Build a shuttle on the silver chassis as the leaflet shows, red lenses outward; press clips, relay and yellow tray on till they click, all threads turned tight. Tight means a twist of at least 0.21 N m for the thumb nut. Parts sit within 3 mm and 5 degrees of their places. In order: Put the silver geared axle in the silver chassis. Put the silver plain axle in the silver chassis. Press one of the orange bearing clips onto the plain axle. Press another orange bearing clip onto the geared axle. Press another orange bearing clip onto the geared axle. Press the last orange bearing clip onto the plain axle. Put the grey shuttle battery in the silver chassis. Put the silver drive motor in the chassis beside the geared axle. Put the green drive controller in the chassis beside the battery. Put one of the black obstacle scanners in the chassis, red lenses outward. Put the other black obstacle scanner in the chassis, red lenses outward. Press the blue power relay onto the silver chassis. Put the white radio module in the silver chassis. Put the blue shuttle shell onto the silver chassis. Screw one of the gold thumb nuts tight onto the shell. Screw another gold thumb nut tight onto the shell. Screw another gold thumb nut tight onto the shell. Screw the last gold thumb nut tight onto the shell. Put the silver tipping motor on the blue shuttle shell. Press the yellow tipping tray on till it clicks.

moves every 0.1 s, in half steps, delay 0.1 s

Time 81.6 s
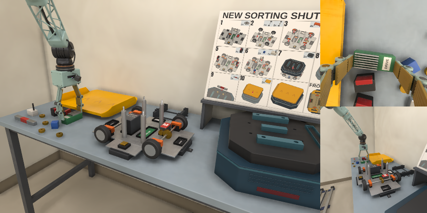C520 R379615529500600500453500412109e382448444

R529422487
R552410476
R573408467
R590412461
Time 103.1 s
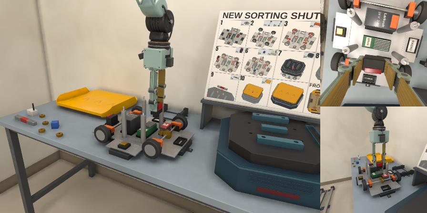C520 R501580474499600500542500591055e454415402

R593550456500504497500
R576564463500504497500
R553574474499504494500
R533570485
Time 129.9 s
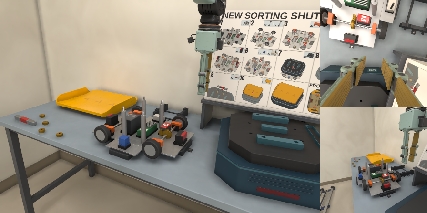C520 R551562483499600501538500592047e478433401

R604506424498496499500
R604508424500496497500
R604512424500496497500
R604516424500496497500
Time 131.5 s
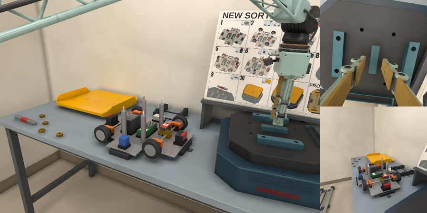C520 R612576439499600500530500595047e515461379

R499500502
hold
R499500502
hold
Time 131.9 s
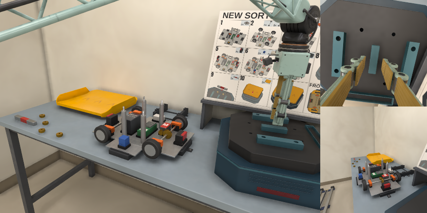C520 R612576440500600500530500595047e515461379

hold
R499524502
R497546500
R499554502
R500536500
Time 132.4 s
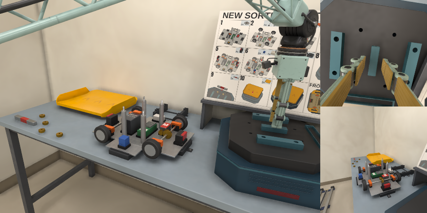C520 R611580440500600500530500595047e515463380

R500516500
hold
hold
R500500500500500500464
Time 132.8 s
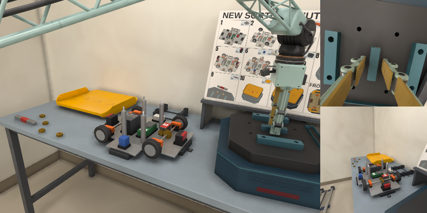C520 R611585440500600500530500595047e516465380

hold
hold
hold
hold
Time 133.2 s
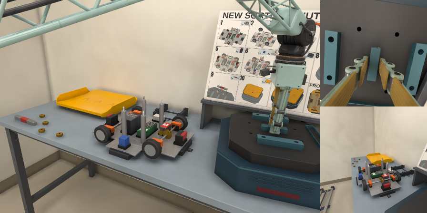C520 R611585440500600500530500595025e516465380

hold
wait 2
R500492500
R500486497
R492484484
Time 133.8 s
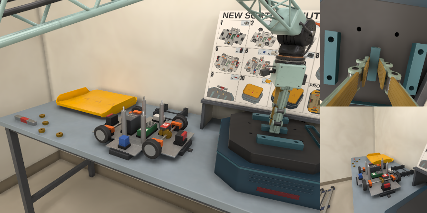C520 R611585440500600500530500595023e516465380

R483486468
R472488450
R465490435
R464486430
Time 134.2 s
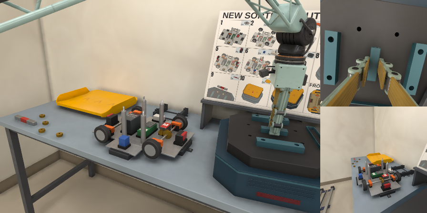C520 R607584432501600501530499595023e514455376

R464482430
R467474439498500503500
R471470447
R478456459
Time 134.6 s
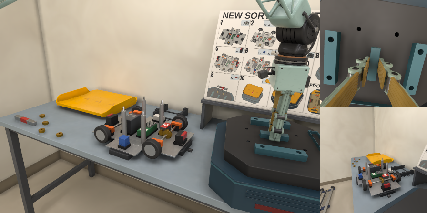C520 R600582418502600502530498595023e509440368

R483442468
R492424484
R496410492
R500398500
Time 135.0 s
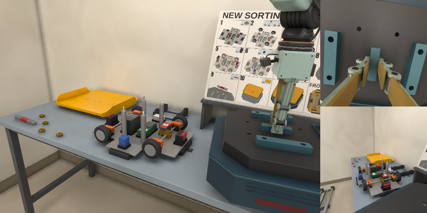C520 R597570412500600500530500595023e506431363

R500390503
R499390504
R494396505501496498500
R482408512501488498500
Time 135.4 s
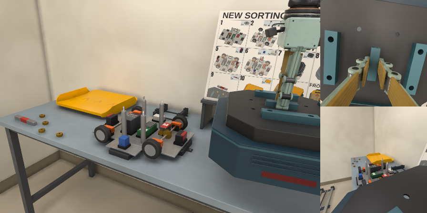C520 R597549413499600500530500595023e501423361

R469414519500480500500
R452422532498476499500
R438428542498474499500
R425438549500474500500
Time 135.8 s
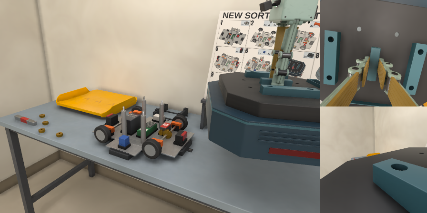C520 R589532417500600500513500599023e493414360

R417446551500474503500
R414458554500472503500
R412466557499472502500
R409472558499472502500
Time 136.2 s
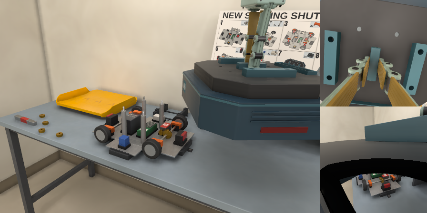C520 R571523428501600500491500600023e480404363

R408476559500474503500
R409482558500474503500
R409486558500472503500
R409490558500472503500
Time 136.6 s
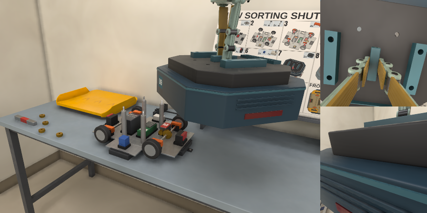C520 R552520441501600500470500595023e467398367

R408490559500472503500
R406494558500472503500
R408498559500474503500
R407500557500474503500
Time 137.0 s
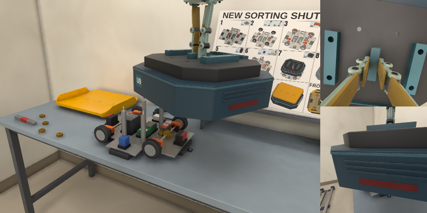C520 R532519453501600500449501586023e457394372

R409504558500472503500
R409508558499472502500
R409510558500472503500
R409512558500472503500
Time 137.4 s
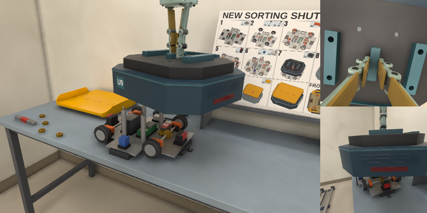C520 R513522465501600500431501573023e447393377

R410516556500472503500
R412524557500474503500
R414526554500474503500
R427528546502478501500
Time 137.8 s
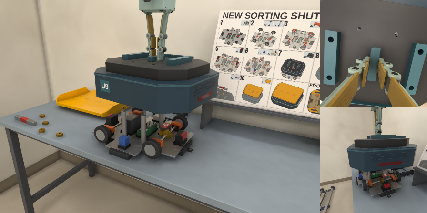C520 R494527477501600499417501556023e439393384

R441530537502482501500
R462528522
R482524512500498503500
R495510504
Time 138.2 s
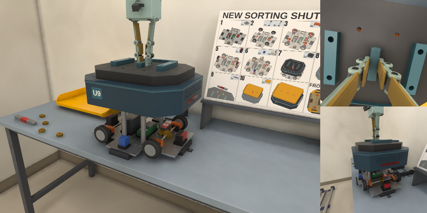C520 R483534484501600500411501546023e434396390

R500500500
hold
hold
R500512500
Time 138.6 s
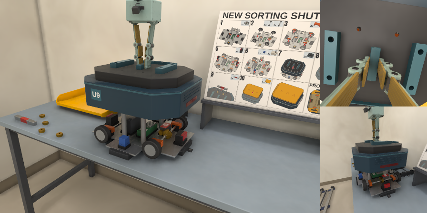C520 R482536484500600500411500546023e434397391

R500534500
R500562500
R500572497
R500582500
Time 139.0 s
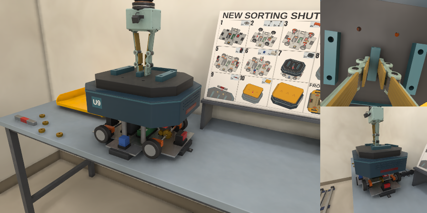C520 R482546484500600500411500546023e436399394

R498584499
R498582499
R500574497
R500558497
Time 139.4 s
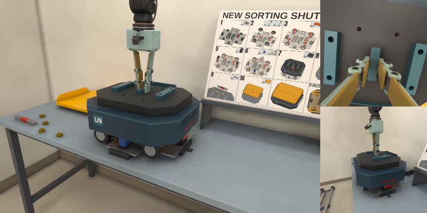C520 R482565485500600500411500546023e439406401

R500540500
R500524500
R500520500
R498516499
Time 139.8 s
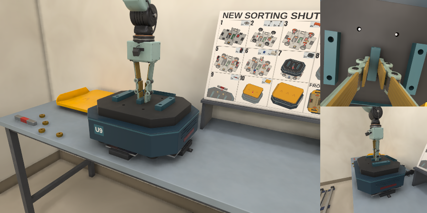C520 R483575485500600500411500546023e442412405

R498514499
R500514500
R500514500
hold
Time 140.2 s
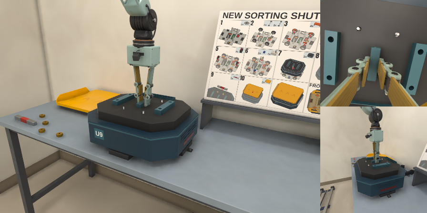C520 R483579485500600500411500546023e442414407

R500498497
hold
hold
R500502500500500500516
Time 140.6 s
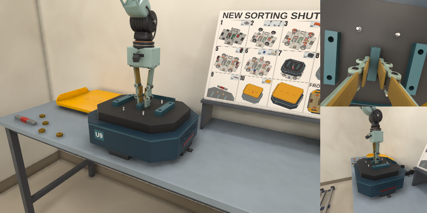C520 R482580484500600500411500546023e443414408

hold
hold
hold
hold
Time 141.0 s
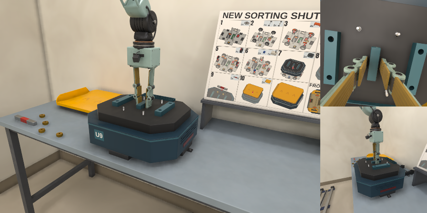C520 R483580484500600500411500546040e443414408

hold
R500492500
R498476499
R487460501500496500505
R466454500500488500500
